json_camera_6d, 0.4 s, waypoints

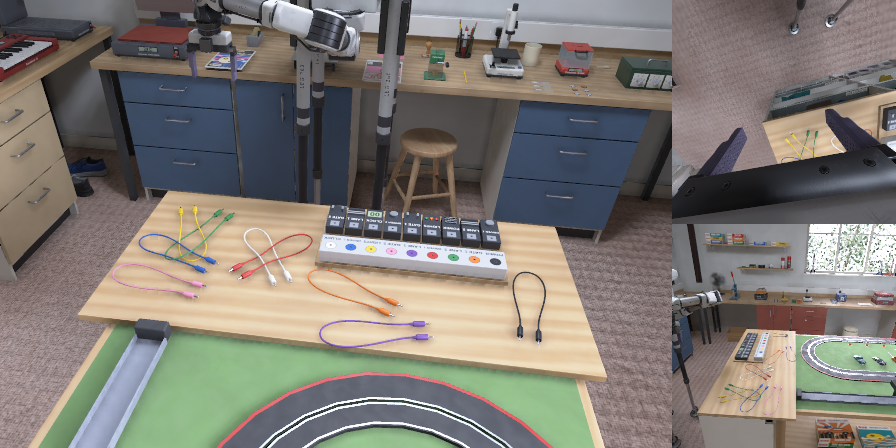R -356 -439 1551, -3 81 58, 99 12 -12, 110. Base. Camera 890, 2 -81 -58
{"arm": {"position": [-0.356, -0.439, 1.551], "rotation": [0.163, -0.574, 0.803, 0.986, 0.115, -0.118], "gripper": 0.110}, "base": [0.000, 0.000, 0.000]}

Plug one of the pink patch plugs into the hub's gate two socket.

{"arm": {"position": [-0.356, -0.439, 1.550], "rotation": [0.163, -0.573, 0.803, 0.986, 0.115, -0.118], "gripper": 0.110}, "base": [0.006, -0.005, 0.000]}
